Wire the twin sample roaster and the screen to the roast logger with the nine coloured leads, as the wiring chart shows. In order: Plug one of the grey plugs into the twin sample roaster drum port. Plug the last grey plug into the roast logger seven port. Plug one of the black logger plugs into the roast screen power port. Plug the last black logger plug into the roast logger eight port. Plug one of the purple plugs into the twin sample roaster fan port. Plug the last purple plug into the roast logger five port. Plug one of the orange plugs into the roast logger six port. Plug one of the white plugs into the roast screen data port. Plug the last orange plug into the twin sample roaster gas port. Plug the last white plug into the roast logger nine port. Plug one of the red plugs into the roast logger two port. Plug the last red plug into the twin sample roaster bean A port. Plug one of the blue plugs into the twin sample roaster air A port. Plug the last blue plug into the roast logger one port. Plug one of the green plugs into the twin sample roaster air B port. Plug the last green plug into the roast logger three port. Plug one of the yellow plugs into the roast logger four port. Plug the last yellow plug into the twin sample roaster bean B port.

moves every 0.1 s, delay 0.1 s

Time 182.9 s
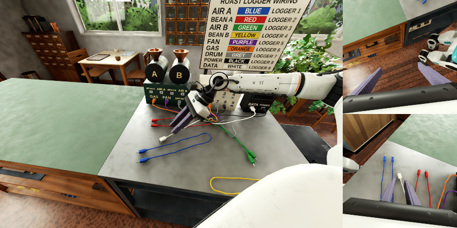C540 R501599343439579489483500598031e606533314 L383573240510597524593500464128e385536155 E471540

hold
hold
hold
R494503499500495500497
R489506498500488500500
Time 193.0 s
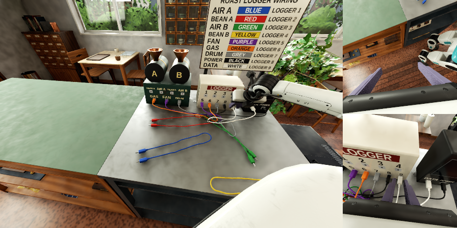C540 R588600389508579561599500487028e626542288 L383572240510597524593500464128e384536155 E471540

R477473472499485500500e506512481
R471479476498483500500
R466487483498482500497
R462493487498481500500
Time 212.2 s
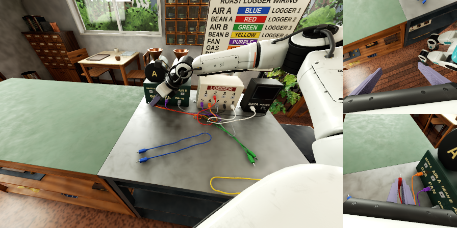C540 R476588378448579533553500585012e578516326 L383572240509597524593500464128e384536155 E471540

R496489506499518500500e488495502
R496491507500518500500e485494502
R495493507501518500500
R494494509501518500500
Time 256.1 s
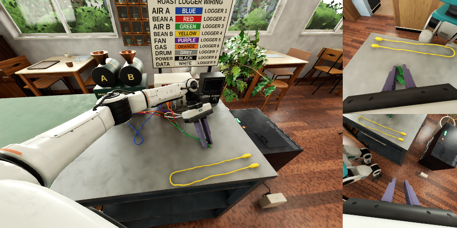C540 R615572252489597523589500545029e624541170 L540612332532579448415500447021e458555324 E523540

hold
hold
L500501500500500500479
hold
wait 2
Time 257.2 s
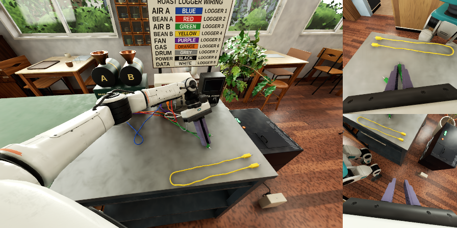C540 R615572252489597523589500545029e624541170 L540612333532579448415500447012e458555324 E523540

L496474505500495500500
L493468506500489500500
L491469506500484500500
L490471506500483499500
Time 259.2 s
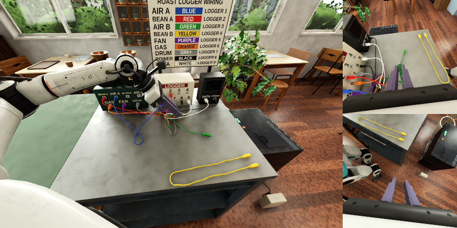C540 R615572252489597523589500545029e624541170 L506582352561579512519500402012e398541313 E523540

L475500513500482500500
L476500513500483500500
L476500512500483500500
L476500513500482501500
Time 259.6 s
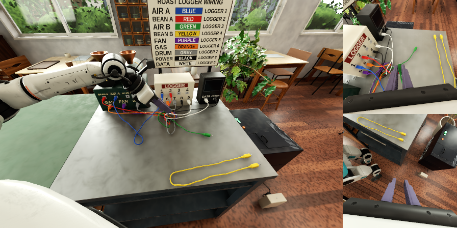C540 R615572252489597523589500545029e624541170 L496582357555579528545500411012e391540307 E523540

L476500513500482501500
L476500513500482500500
L476500513500482500500
L476501513500482500500
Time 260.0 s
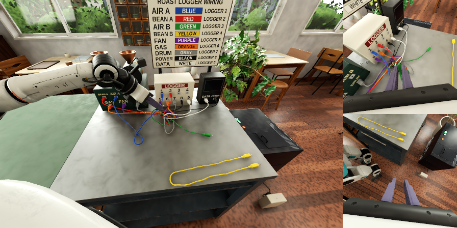C540 R615572252489597523589500545029e624541170 L485582363545579542568500427012e387539303 E523540

L477501513500482500500
L477500513500482501500e498496499
L477500514500482501500
L478500515501482500500
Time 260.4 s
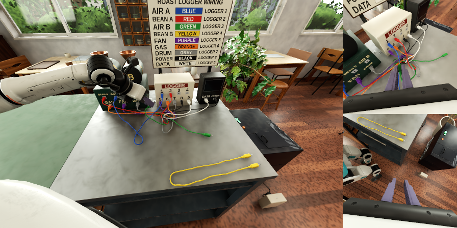C540 R615572252489597523589500545029e624541170 L474582369532579552586500448012e385539302 E523540

L478502515500482500500
L479501516500482501500
L480501517500482501500
L481502519500482500500
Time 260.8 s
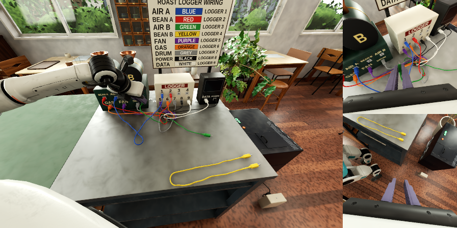C540 R615573252489597523589500545029e624541170 L465583376516579559597500474012e387539303 E523540

L483504520500482500500
L485506521500483501500
L487509521501485501500
L491512517501490500500
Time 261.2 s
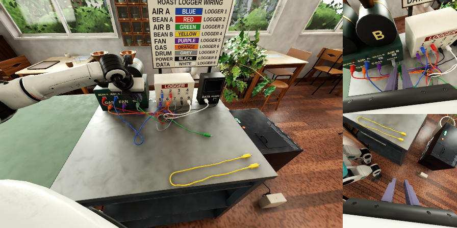C540 R615573252489597523589500545029e624541170 L457585384499579561600500501012e392540308 E523540

L496514511500496500500e506501505
L499510506500499500500
L500504503
hold
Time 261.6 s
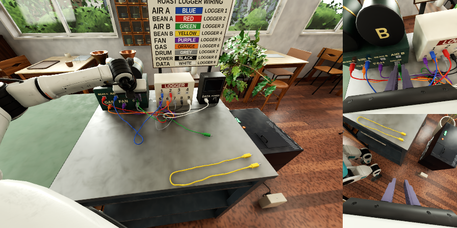C540 R615572252489597523589500545029e624541170 L454589390493579561599500511012e395540310 E523540

L500501500
L500501500
hold
hold
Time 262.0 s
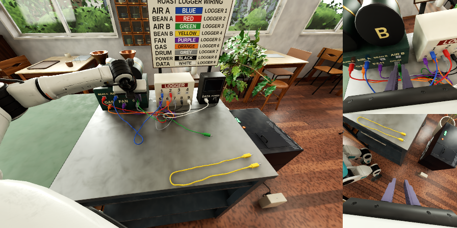C540 R615572252489597523589500545029e624541170 L454590390493579561599500511012e394540310 E523540

L499500504500499500500
L498499509500498500500
L499499509
L499500507
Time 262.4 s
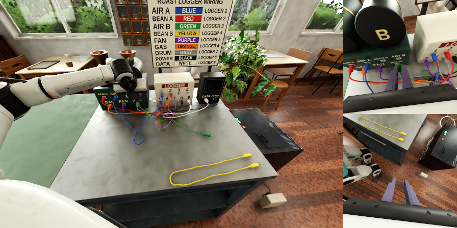C540 R615572252489597523589500545029e624541170 L454589393492579561599500512012e395541311 E523540

L499500507
L500500506
L500500505
L499500505
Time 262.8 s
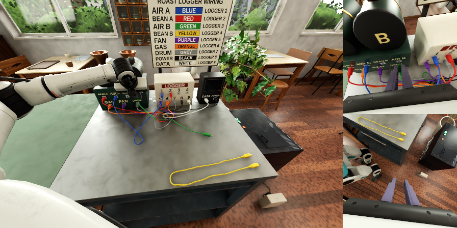C540 R615572252489597523589500545029e624541170 L454590395492579561599500512012e397541312 E523540

hold
hold
hold
L499500507503500500500
L499501511504500500500
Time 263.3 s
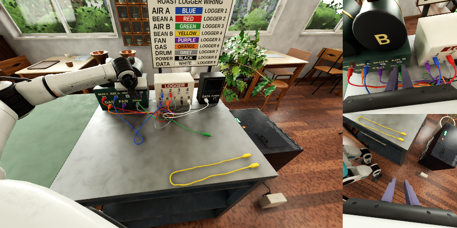C540 R615572252489597523589500545029e624541170 L454590396492579561599500512012e397541312 E523540

L499501513503500500500
L498501514
L498501513500500500500
L499500510499500500500
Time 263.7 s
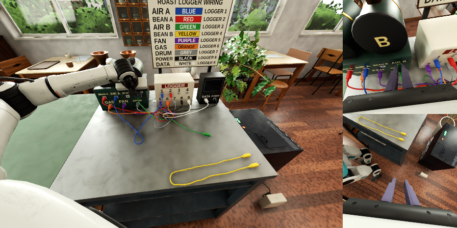C540 R615572252489597523589500545029e624541170 L453590399492578562599500512012e398541313 E523540

L499501510504500500500
L499503510510500500500
L499502510507500500500
L499501510500500499500
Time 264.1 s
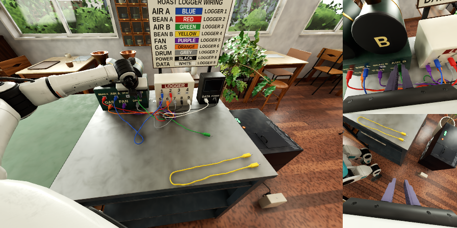C540 R615572252489597523589500545029e624541171 L453590399492576564599500513012e398542313 E523540

hold
L499501510
hold
hold
L500500504500500500500
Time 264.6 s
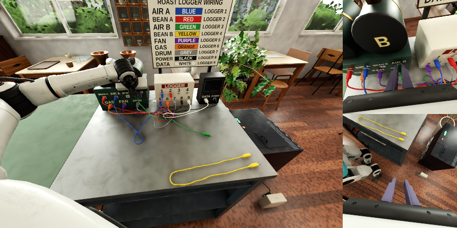C540 R615572252489597523589500545029e624541171 L453590399492578562599500513012e398541314 E523540

L500499499499500500500
L501499498
L501499498
hold
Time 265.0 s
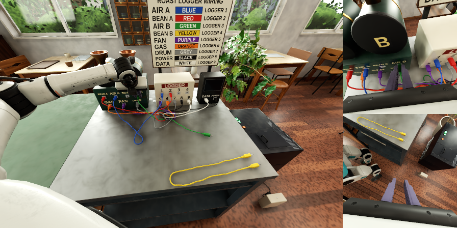C540 R615572252489597523589500545029e624541170 L453590398492578562599500513012e398541313 E523540

hold
L501499498499500499511
hold
hold
hold
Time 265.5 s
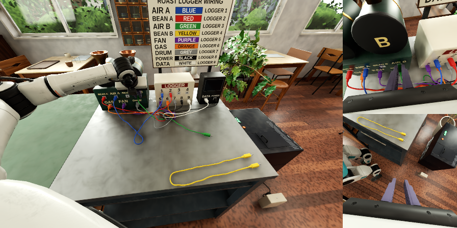C540 R615572252489597523589500545029e624541170 L453590398492579561599500513012e398541313 E523540

hold
hold
hold
hold
L501490491500501500500
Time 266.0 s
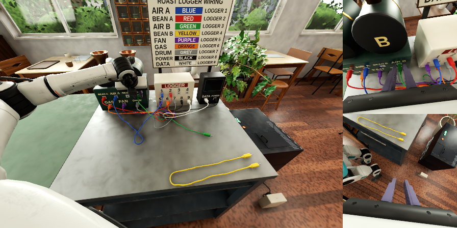C540 R615572252489597523589500545029e624541170 L453589398493579561599500513023e398541313 E523540

L504480481500503500500
L510482475500509500500
L517489473500515500500
L520495477500518501500
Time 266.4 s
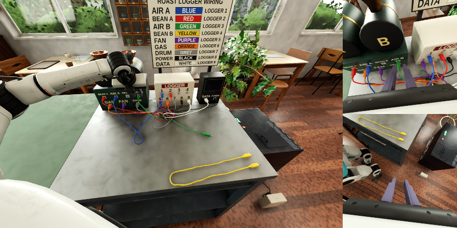C540 R615572252489597523589500545029e624541170 L456583391497579562600500506023e394539310 E523540

L522498480499518500503e491496493
L523500483499518500500e493496494
L524500485500518500500
L525500486500518500500
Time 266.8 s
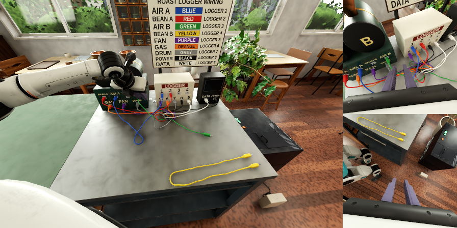C540 R615572252489597523589500545029e624541170 L465582381513579560598500478023e390538307 E523540

L526500487499518500500
L526500487499518500500
L526500488500518499500
L527500488500518499500
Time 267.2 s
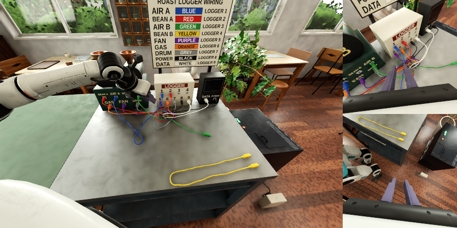C540 R615572252489597523589500545029e624541170 L477582375529579554588501452026e390539307 E523540

L527500488500518500500
L527500488500518500500
L527500488500518500500
L527500489500518500500
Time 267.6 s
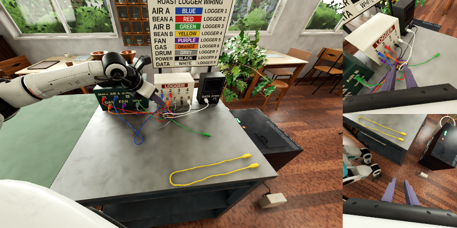C540 R615572252489597523589500545029e624541170 L489582370543579544571500430026e392540309 E523540

L526501489499518500500e511498509
L526501489499518499500
L526501489500518499500
L526502489500518500500
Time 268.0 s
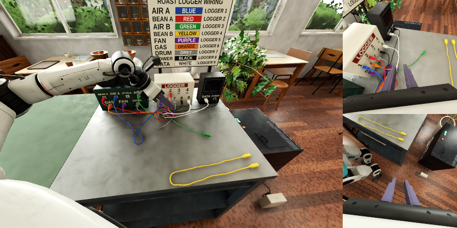C540 R615572252489597523589500545029e624541170 L501582365554579530549500413026e397539313 E523540

L526502489500518500500
L525504489500518500500
L524505489500518500500
L524506490500518500500
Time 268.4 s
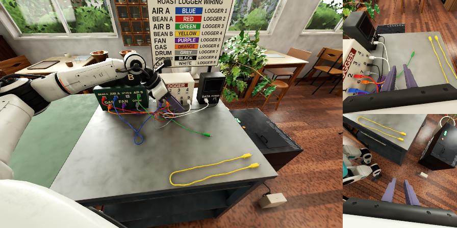C540 R615572252489597523589500545029e624541170 L512583360560579514523500403026e405541318 E523540

L523508490501518499500
L521511490500518499500
L519514491500517500500
L517518492500517500500
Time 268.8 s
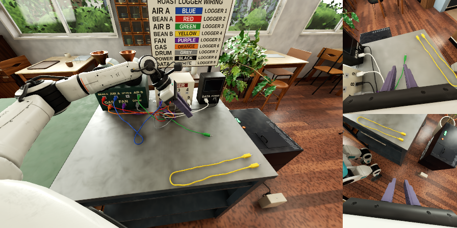C540 R615572252489597523589500545029e624541170 L522587356562579497495500400026e416545322 E523540

L514522493500517500500
L511520495501515500500
L508516496501511500500
L505510497500507500500
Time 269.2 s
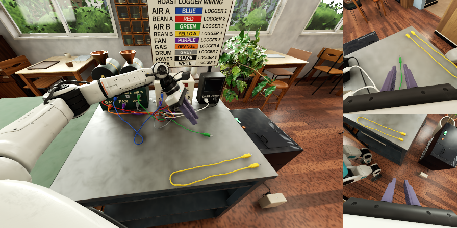C540 R615572252489597523589500545029e624541170 L529596352559579481470500405026e426549324 E523540

L502505499500503500500
hold
L500500500
hold
